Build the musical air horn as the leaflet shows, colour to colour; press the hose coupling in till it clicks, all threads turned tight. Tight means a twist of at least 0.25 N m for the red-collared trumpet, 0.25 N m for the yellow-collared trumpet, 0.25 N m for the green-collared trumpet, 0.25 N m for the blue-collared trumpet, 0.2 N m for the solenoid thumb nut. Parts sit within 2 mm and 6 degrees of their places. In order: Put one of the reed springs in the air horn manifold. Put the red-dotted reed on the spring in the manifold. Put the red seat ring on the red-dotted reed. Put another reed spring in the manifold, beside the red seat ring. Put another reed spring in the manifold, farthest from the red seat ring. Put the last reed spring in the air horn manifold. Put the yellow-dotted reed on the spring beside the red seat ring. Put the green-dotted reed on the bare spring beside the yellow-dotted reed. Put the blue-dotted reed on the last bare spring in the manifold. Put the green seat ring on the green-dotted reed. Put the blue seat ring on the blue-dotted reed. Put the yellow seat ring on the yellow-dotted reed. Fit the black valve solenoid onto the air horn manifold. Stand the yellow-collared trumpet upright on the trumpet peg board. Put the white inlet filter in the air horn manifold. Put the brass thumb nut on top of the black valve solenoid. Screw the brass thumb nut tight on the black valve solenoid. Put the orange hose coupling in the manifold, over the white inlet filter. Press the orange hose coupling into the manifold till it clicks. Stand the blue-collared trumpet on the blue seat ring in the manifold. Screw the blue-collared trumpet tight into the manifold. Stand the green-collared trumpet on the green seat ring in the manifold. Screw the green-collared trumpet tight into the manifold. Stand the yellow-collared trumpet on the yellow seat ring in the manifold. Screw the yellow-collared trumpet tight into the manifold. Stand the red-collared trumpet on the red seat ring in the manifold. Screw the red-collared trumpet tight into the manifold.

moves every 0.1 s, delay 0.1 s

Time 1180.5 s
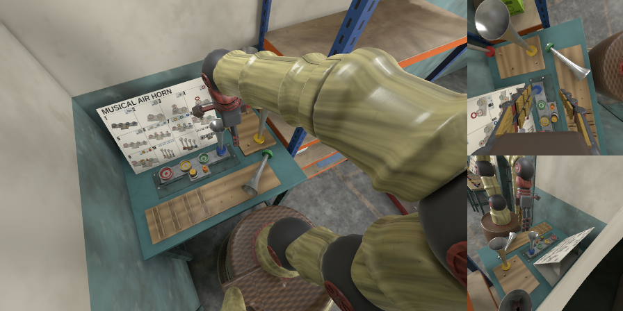C558 R502631351509597520533516407060e547526255

R540534498508470484500
R542536501507471482500
R542536500507472482500
R536537496506477483500
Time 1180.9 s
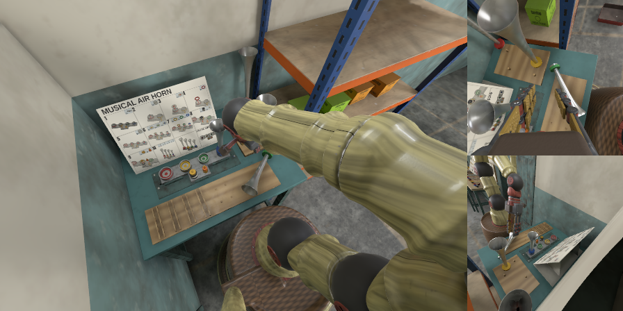C559 R518645349518591537573513432044e551529246

R528537492504482486500
R517539494502489491500
R508539497
R503533499
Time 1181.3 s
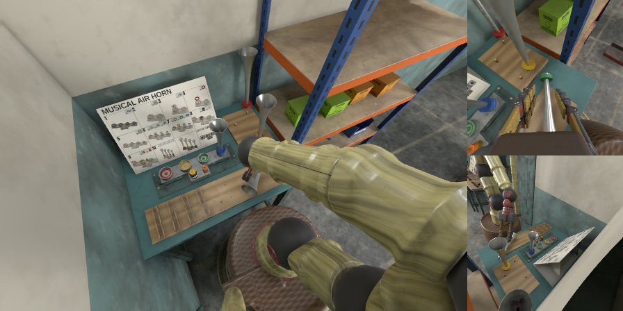C558 R530661347524585548590500455044e550532247

R501524500501500500500
R501512500
R501503499
hold
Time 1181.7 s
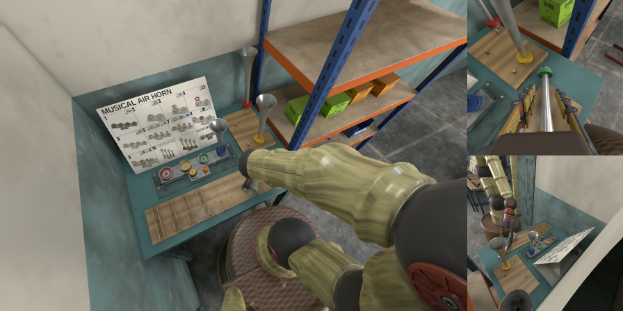C559 R531672347524584549590499456044e546535253

hold
hold
hold
hold
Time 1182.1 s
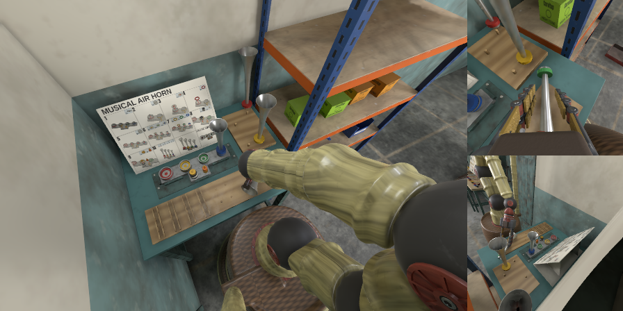C559 R530672347524584549590500456044e546535253

R500499500
hold
R501499500
hold
hold
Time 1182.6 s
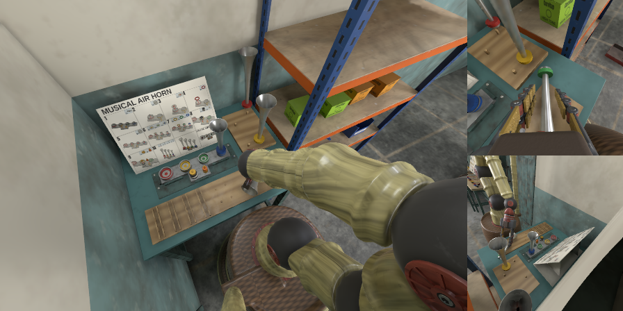C559 R530672347524584549590500456044e546535254

hold
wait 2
R502503500496501505500
R503508502493501510500
R504511503493501510500
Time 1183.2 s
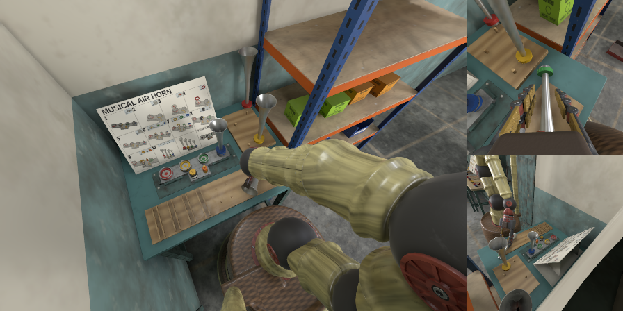C558 R530673347522585547590501456044e545535255

R503513502496500506500
R502513500
R501513498500500501500
R501510498
